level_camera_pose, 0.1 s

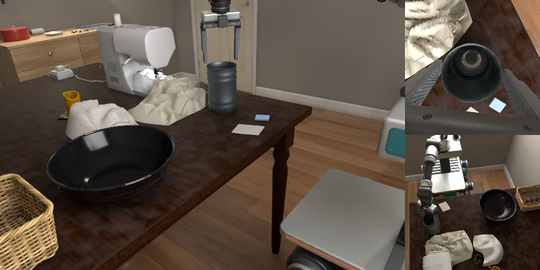R 51 274 1177, -2 99 14, 99 0 15, 105. Camera 472, -3 45 89, 100 6 0
R513569544498599514599500515105

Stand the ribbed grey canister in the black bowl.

R513569544498599514599500515128
